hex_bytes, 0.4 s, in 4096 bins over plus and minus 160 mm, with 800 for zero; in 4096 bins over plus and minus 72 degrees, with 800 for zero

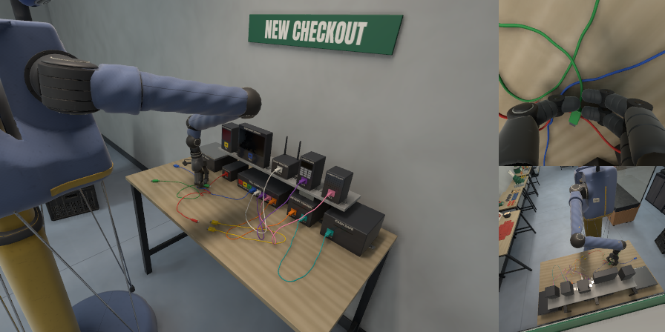R -217 776 1281, 16 99 -2, 14 0 99, 1, tips 0 -14 159, 15 9 160, -15 11 161. Base. Camera 787, 3 45 89, 100 -6 0

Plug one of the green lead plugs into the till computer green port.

800800800800800800FFF8008117F08007F87F58007F37F2800800800
